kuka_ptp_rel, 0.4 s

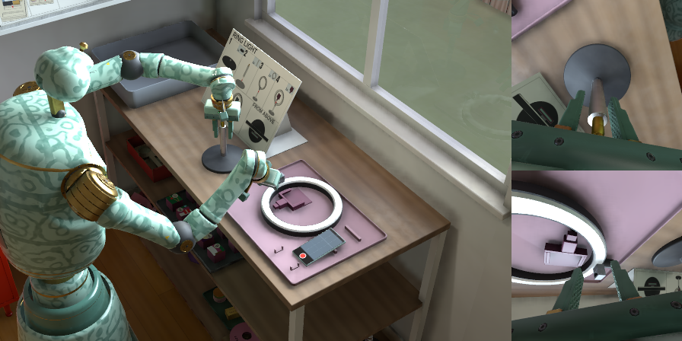R joints 49 6 -3 91 67 -120 16, 644 -187 886, 46 34 -82, -59 81 0, 42. L joints 107 7 -105 53 -108 99 -115, 632 79 910, 0 1 -100, -79 62 0, 36. Torso joints 251. Base. Camera -226 -1600 2328, 39 66 -64, 86 -51 0

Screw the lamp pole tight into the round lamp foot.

L: PTP_REL {A1 -0.98, A2 0.81, A3 2.38, A4 1.17, A5 -2.86, A6 0.88, A7 44.97}
